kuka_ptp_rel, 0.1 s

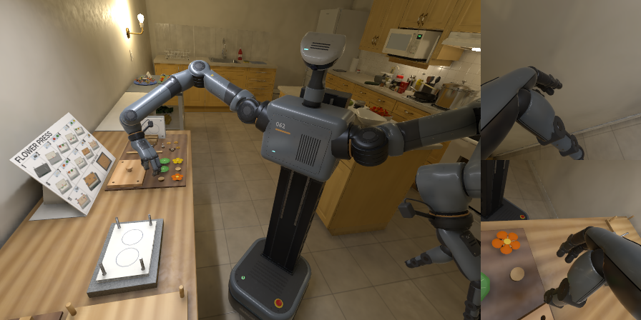R joints 22 113 -48 94 147 -70 -107, 370 -531 970, 0 -10 -100, 10 99 -10, 61, tips 17 8 124, 27 85 125, 6 86 125, -13 40 67. L joints 61 136 -60 130 -97 71 -99, 379 443 1116, -1 0 -100, -50 -87 1, 96, tips 17 13 122, 29 -106 123, 6 -107 125, -18 -107 121. Torso joints 694. Camera 839 223 1548, -72 -45 -53, -57 82 8

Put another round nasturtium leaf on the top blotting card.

R: PTP_REL {A1 -1.30, A2 2.17, A3 -3.46, A4 -1.15, A5 5.26, A6 0.66, A7 -4.35}
R: GRIP(61.0)
